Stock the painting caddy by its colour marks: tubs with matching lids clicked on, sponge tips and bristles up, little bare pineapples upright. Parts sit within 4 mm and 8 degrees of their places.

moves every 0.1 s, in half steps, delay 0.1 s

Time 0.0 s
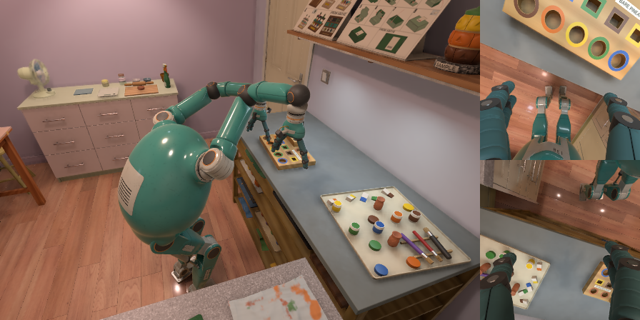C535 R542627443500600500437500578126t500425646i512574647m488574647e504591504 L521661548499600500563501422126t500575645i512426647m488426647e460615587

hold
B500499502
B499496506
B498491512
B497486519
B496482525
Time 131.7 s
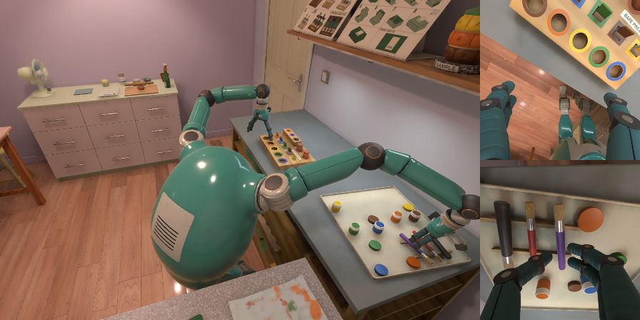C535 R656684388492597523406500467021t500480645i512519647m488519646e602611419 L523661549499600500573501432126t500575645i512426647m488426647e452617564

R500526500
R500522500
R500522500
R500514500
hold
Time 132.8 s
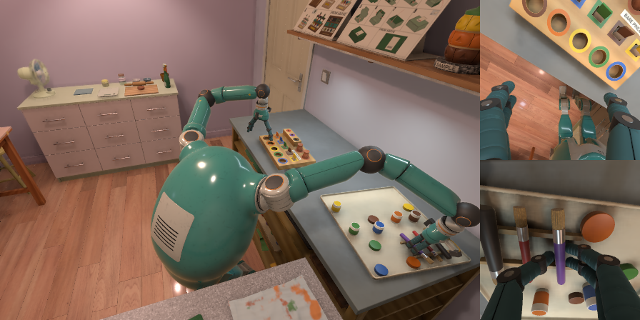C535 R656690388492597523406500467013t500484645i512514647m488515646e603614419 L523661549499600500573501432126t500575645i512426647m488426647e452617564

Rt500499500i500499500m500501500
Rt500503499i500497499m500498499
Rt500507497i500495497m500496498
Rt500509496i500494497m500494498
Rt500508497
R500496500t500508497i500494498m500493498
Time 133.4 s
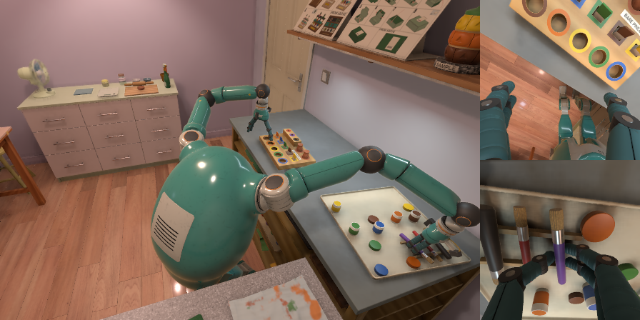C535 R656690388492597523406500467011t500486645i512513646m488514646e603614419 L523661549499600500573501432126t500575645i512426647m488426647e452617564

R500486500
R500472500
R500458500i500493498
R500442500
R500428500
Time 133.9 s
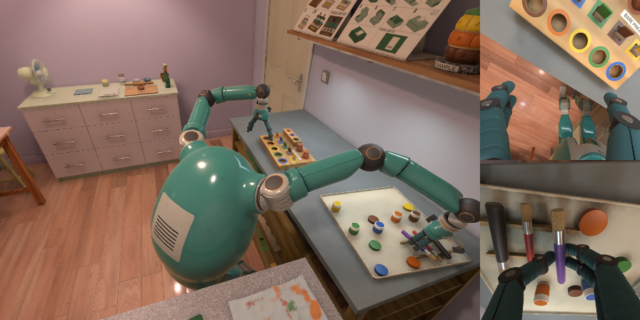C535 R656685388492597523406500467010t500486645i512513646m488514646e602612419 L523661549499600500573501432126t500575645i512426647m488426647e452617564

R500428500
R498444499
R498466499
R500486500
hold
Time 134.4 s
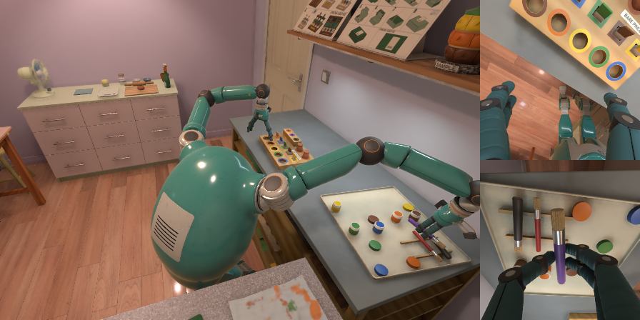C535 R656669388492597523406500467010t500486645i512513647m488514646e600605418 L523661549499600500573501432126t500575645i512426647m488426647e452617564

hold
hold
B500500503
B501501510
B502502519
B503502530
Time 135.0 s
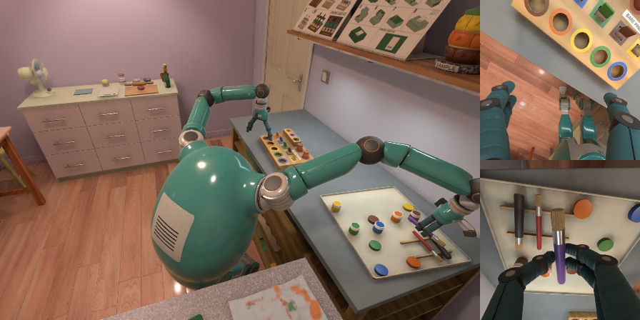C535 R657668391492597523406500466010t500486645i512513647m488514646e600605420 L522661549499600500574501433126t500575645i512426647m488426647e451617564

B504503540
B505504549
R500500500 B506504556
R500500500498500499500 B506505563
B507506570
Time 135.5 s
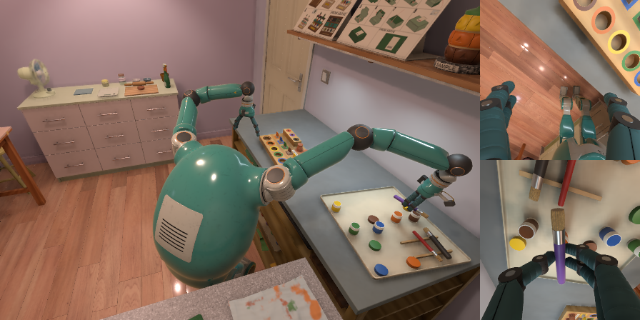C535 R661668425488597521413500451010t500486645i512513647m488514646e600605444 L502661559499600500584501446126t500575645i512426647m488426647e430617562

B508506574
B508506577
B507506577
B507506579
B508506577
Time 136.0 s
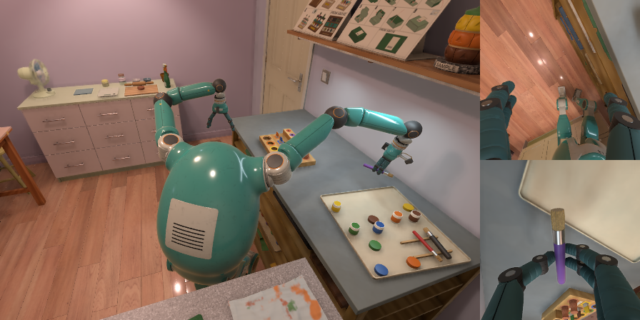C535 R655669484483597516430500429010t500486645i512513647m488514646e591605485 L465661569499600499596501471126t500575645i512426647m488426647e394617551

B508506574
B507506571
B506505565
B506504558
B505504551
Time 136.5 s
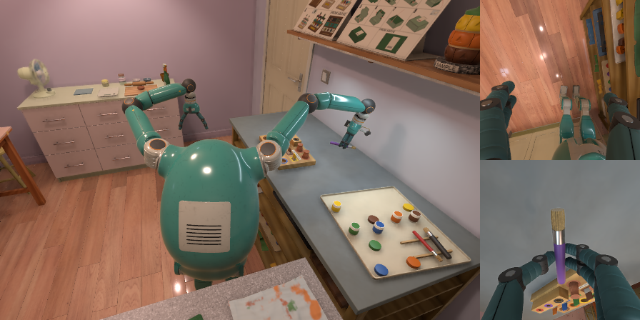C535 R633669538480597511453500412010t500486645i512513647m488514646e571605522 L427661567500600499600500499126t500575645i512426647m488426647e364617530

B504503543
B503502533
B502502523
B502501512
hold
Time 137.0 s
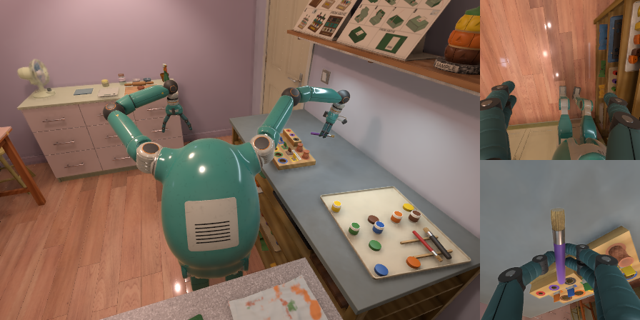C535 R615669564478597508466500406010t500486645i512513647m488514646e556605539 L407661562500600499599500514126t500575645i512426647m488426647e350617516

hold
hold
hold
hold
hold
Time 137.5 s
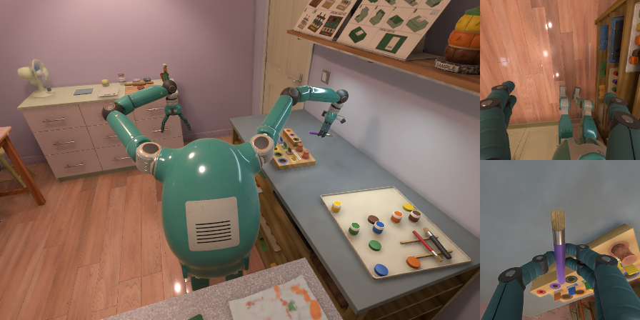C535 R615669565478597508467500406010t500486645i512513647m488514646e556605539 L406661562500600499599501514126t500575645i512426647m488426647e350617516

hold
hold
R496490502497502495500
R491478505491504490500
R480472512484504482500
R472474515479506475500t500506498i500493497
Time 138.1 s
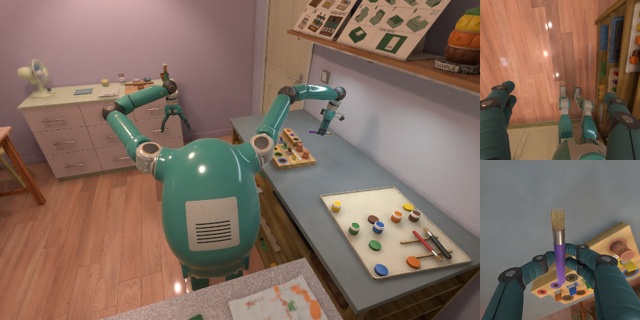C535 R613666566483599504465498406010t500486645i512513647m488514646e553604541 L406661562499600499599501514126t500575645i512426647m488426647e350617516

R466478519476508470500
R463482519476508470500
R463486519477508471500
R466488519477508471500
R467492517477506471500
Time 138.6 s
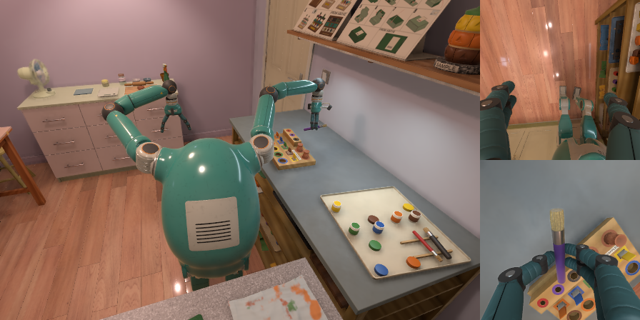C535 R605660570511598483456489411010t500485645i512512646m488513646e532608549 L406661562499600499599501514126t500575645i512426647m488426647e350617516

R466492519479506469500
R466494519479508469500
R466496519480506468500
R467498517480506468500
R467498517480506468500
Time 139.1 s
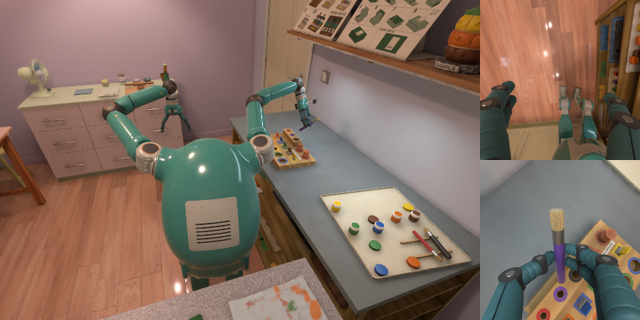C535 R596658575537585463447486416010t500485645i512512646m488513646e515620555 L406661562499600499599501514126t500575645i512426647m488426647e350617516

R469498518480506468500
R467500517481506466500
R465502517483506467500
R465502520483504467500
R465504520481504466500
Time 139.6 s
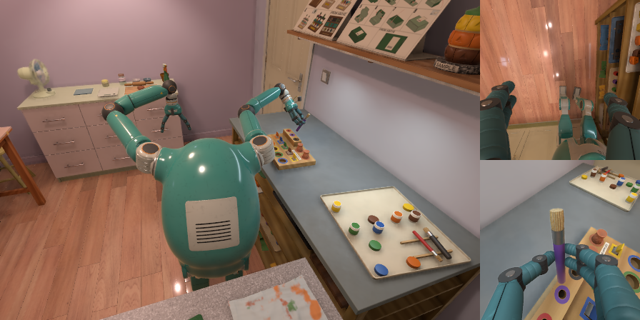C535 R587657580558562447439490422010t500485645i512512646m488513646e505635556 L406661562499600499599501514126t500575645i512426647m488426647e350617516

R463508519481504466500
R463512519483504467500
R466518519484502469500
R476522514488502474500
R484520507493502484500
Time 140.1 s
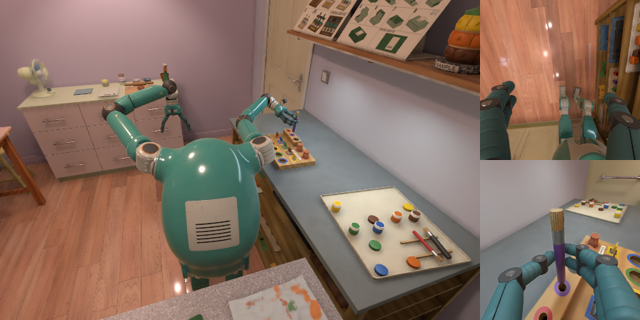C535 R578660585571533438435497424010t500485645i512512646m488513646e502649555 L406661562499600499599501514126t500575645i512426647m488426647e350617516

R493512502496500492500
hold
hold
hold
R501510498502500501500
R501518498503500503500
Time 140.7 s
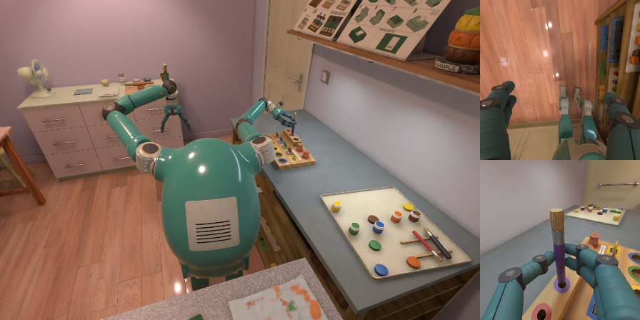C535 R577662585573527437434499424010t500485645i512512646m488513646e502654555 L406661562499600499599501514126t500575645i512426647m488426647e350617516

R500522500
R500522500
R500526500
R500528500
R500528500
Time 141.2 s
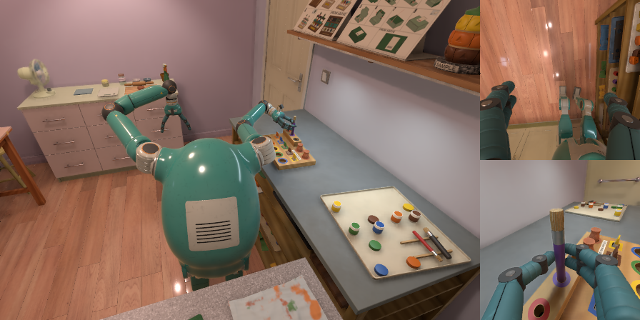C535 R577667585572528437434500425010t500485645i512512646m488513646e502656554 L406661562499600499599501514126t500575645i512426647m488426647e350617516

R500526500
R500516500
hold
hold
R500500500t500506498i500495498m500496498
Rt500502499i500498499m500498499
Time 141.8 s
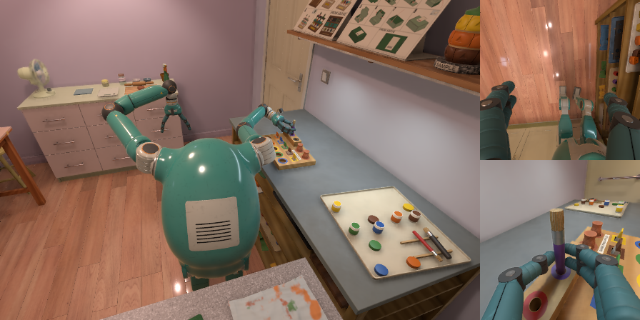C535 R577673585572528437434499424010t500485645i512512646m488513646e502659554 L406661562499600499599501514126t500575645i512426647m488426647e350617516

Rt500499500i500501500m500501500
Rt500498500i500502500m500502500
Rt500497500i500503500m500503500
Rt500496500i500504500m500504500
Rt500495500i500506500m500505500
hold
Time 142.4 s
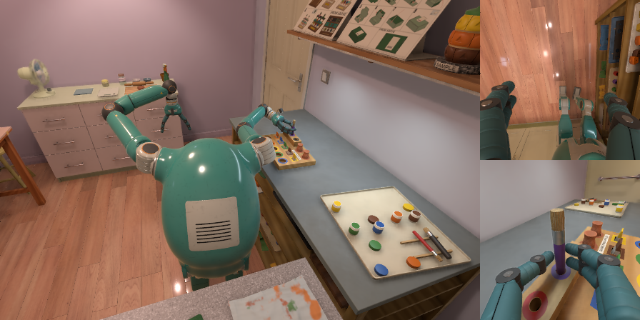C535 R577673585572529437434500424017t500482645i512515647m488517646e502659554 L406661562499600499599501514126t500575645i512426647m488426647e350617516

hold
hold
R497500503i500501500
R484494513
R475484521
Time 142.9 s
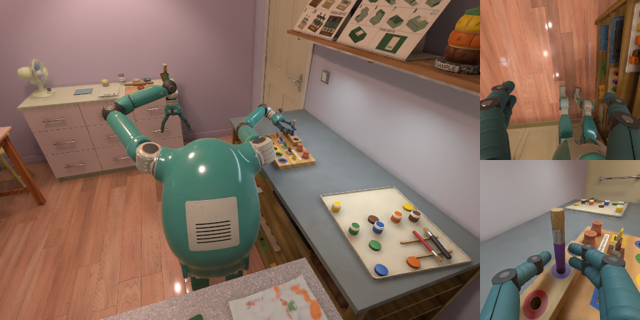C535 R576673586572528437434499424025t500478645i512520647m488520646e503659554 L406661562499600499599501514126t500575645i512426647m488426647e350617516

R482456516
R494428508
R497410503
R500408500
R501422498e503452505
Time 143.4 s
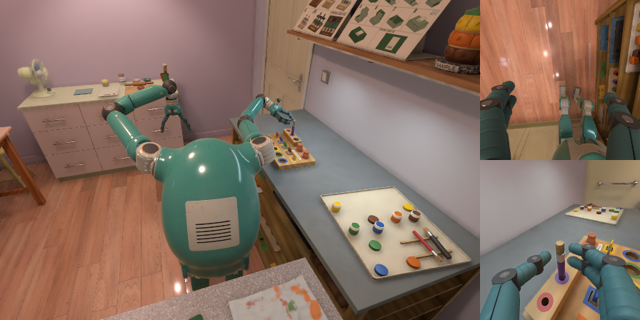C535 R573658589572529437434500424025t500478645i512521647m488520646e504650556 L406661562499600499599501514126t500575645i512426647m488426647e350617516

R500442500e505460504
R500468500
hold
hold
R500500500
B500500499
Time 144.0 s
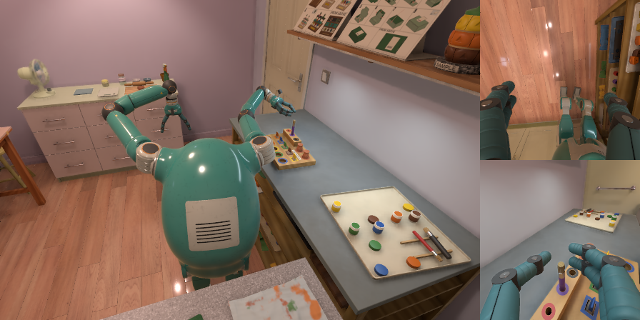C535 R573645588572529437434499425025t500478645i512521647m488520646e505642556 L406661562499600499599501514126t500575645i512426647m488426647e350617516

B498497491
B495493476
B491488459
B488485446
B486482438
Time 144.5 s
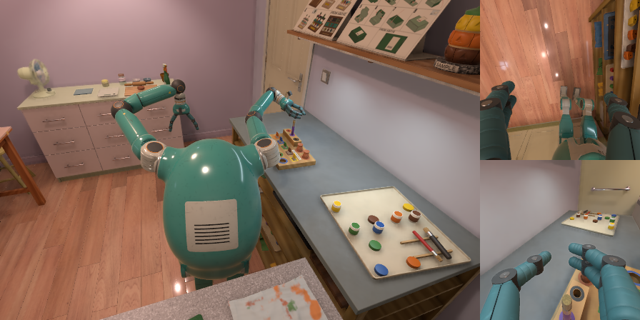C535 R589645576566528431428500431025t500478645i512521647m488520646e515642552 L421661564500600499600500505126t500575645i512426647m488426647e358617522

B485481435
B486482436
B488484443
B490488455
B493492471
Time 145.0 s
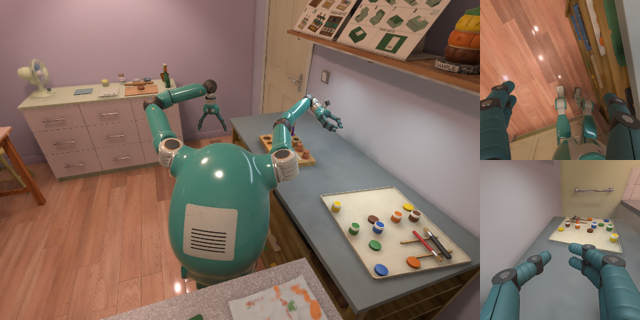C535 R627645537548529417414499449025t500478645i512521647m488520646e549642530 L460661564499600499598501482126t500575645i512426647m488426647e389617538

B497497487
R497500503500500500500
hold
hold
hold
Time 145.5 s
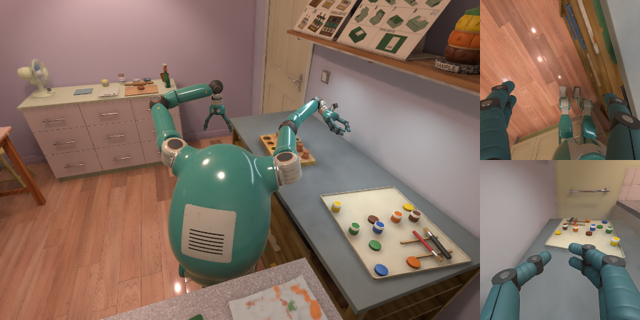C535 R631645531545529416412499452025t500478645i512521647m488520646e556642524 L465661564499600499598501479126t500575645i512426647m488426647e397617541

hold
hold
hold
R501502483504500501500t500492500i500508500m500508500
R502504460509500502500t500489500i500511500m500511500
R503508434515502504500
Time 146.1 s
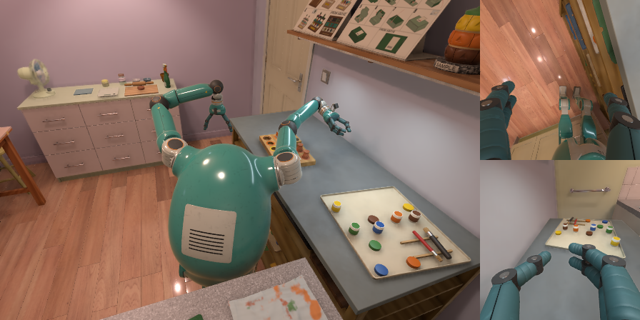C535 R631646529545530416412500453028t500477645i512522647m488522646e554642524 L465661564499600499598501479126t500575645i512426647m488426647e397617541

R504512414522502505500
R504512402528504507500
R504514399530504507500
R505516400532504508500
R505516400532506508500e486456498
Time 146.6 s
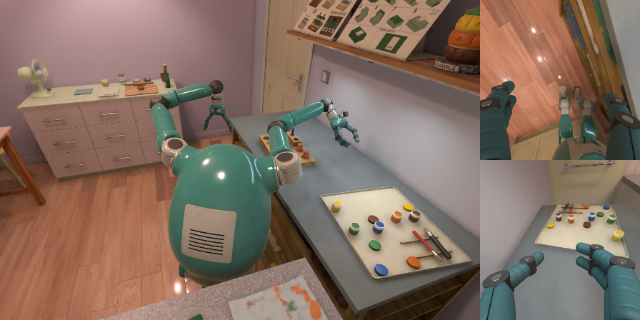C535 R632649506541550424411505455047t500468645i512531647m488531646e541642525 L465661564499600499598501479126t500575645i512426647m488426647e397617541

R505516400534506510500
R504518404532506511500
R504518407532506511500
R506520409532508511500
R506520411532508511500
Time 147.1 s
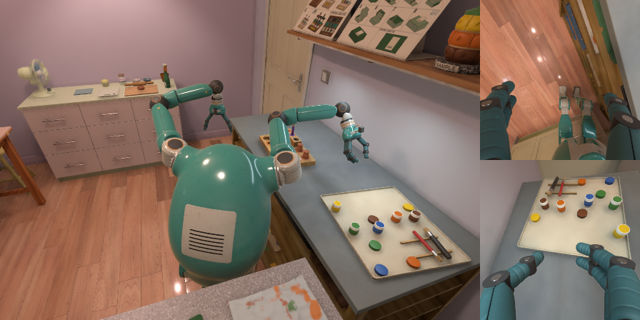C535 R633655479531575442408509462047t500467645i512532647m488531646e542628524 L465661564499600499598501479126t500575645i512426647m488426647e397617541

R506522409532508511500
R506526409532508511500
R506528409532508511500
R507532407531508513500
R507536407531508513500e599428421
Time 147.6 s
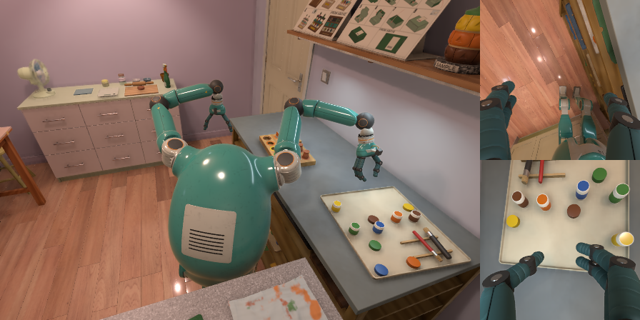C535 R634662455518592466404509473047t500467645i512532647m488531646e560608516 L465661564499600499598501479126t500575645i512426647m488426647e397617541

R506544409530508514500e601438410
R505550410528508513500
R506558421524508512500
R504566436521508509500e590520429
R503558459515504507500e566532456
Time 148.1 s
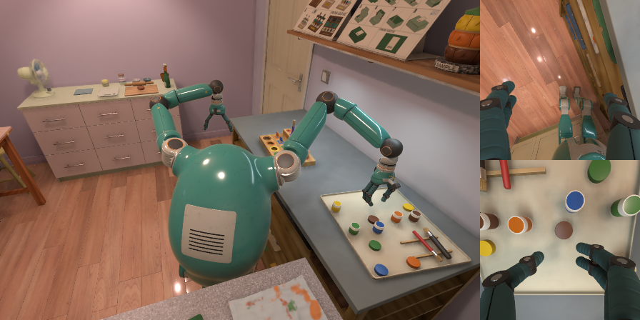C535 R635675431504600492402502482047t500467645i512532647m488531646e588594491 L465661564499600499598501479126t500575645i512426647m488426647e397617541

R501542480509502505500
R499522494
hold
hold
hold
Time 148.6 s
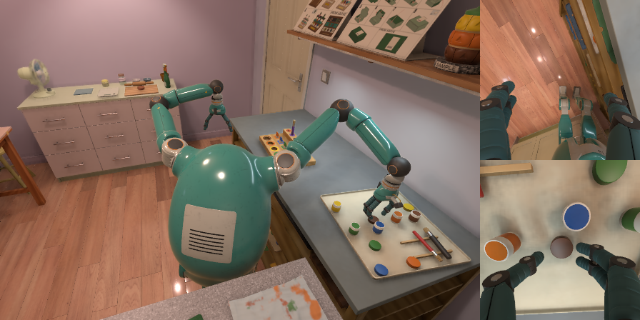C535 R635685425500600500401500484047t500467645i512532647m488531646e598598484 L465661564499600499598501479126t500575645i512426647m488426647e397617541

R500510500
R500522500
R500526500
R500522500
R498520499
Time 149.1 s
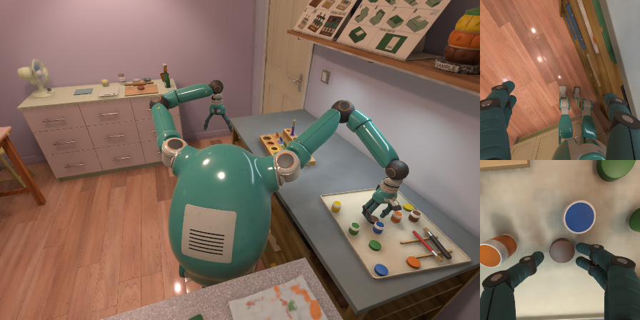C535 R635689425500600500401500484047t500467645i512532647m488531646e599599483 L465661564499600499598501479126t500575645i512426647m488426647e397617541

R500518500
R500510500
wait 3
Rt500504500i500496500m500496500
Rt500507500i500494500m500494500
Rt500510498i500492499m500492499
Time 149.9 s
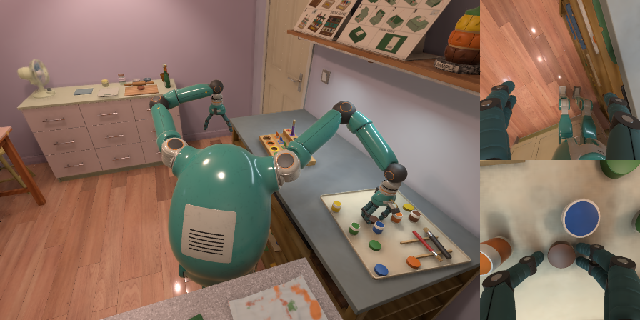C535 R635692425500600500401500484046t500468645i512531646m488531646e600600482 L465661564499600499598501479126t500575645i512426647m488426647e397617541

Rt500520494i500484496m500484496
R502500501t500527489i500478493m500479493
R502490501t500524490i500480494
R500478500t500525490i500479494m500479493
R500466500
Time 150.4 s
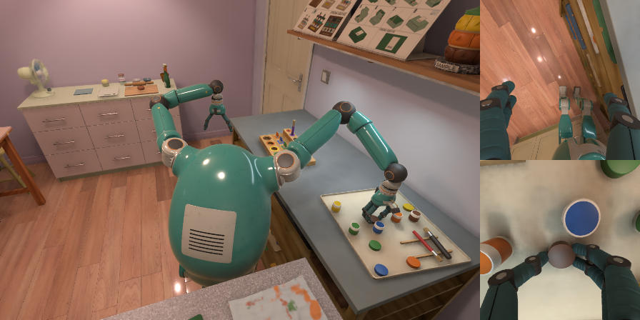C535 R635691425500600500401500484032t500476644i512525646m488525646e600600483 L465661564499600499598501479126t500575645i512426647m488426647e397617541

R500462500i500480494
R500476500t500524491m500480494
R500492500
hold
hold
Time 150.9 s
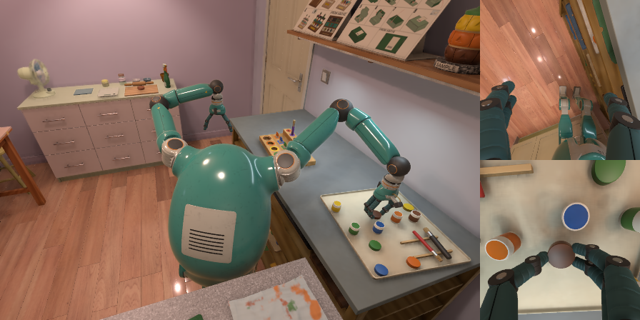C535 R635685425500600500401500484032t500476644i512525646m488525646e598598484 L465661564499600499598501479126t500575645i512426647m488426647e397617541

R506486499500498500500t500522491i500481494m500481494
R513468500500496500500i500482494
R536456501500490500500m500482494
R561452501500484500500
R580462501499480502500t500522492
